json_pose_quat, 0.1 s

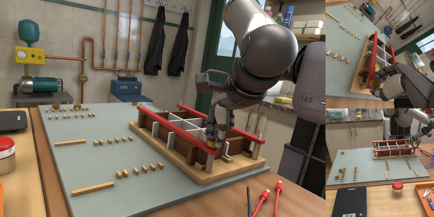R 478 -17 102, 0 -1 -100, -50 -87 1, 18, tips 12 24 104, 20 55 105, 6 54 105, -8 36 47. Base. Camera 803 257 261, -55 -80 -25, -83 54 12
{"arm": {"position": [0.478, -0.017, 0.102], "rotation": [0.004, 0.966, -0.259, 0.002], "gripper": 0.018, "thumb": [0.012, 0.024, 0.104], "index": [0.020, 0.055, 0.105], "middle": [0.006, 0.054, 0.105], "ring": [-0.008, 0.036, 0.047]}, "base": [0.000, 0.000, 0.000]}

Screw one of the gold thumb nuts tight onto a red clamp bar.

{"arm": {"position": [0.479, -0.017, 0.101], "rotation": [0.003, 0.853, -0.522, 0.004], "gripper": 0.003, "thumb": [0.016, 0.044, 0.097], "index": [0.019, 0.045, 0.102], "middle": [0.005, 0.045, 0.102], "ring": [-0.008, 0.035, 0.047]}}
